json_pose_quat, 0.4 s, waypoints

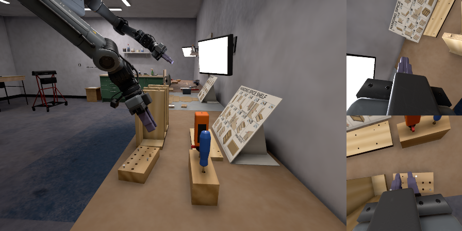R 449 -341 1015, 47 -5 -88, -14 -99 -2, 20. L 549 193 1254, 74 -34 -58, -64 -12 -76, 0. Base. Camera 480 -922 1227, 8 96 -28, 100 -8 2
{"right": {"position": [0.449, -0.341, 1.015], "rotation": [0.008, 0.968, -0.073, 0.242], "gripper": 0.020}, "left": {"position": [0.549, 0.193, 1.254], "rotation": [0.172, -0.614, 0.641, -0.427], "gripper": 0.000}, "base": [0.000, 0.000, 0.000]}

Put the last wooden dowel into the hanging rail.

{"right": {"position": [0.445, -0.350, 0.918], "rotation": [0.028, 0.967, -0.133, 0.216]}}
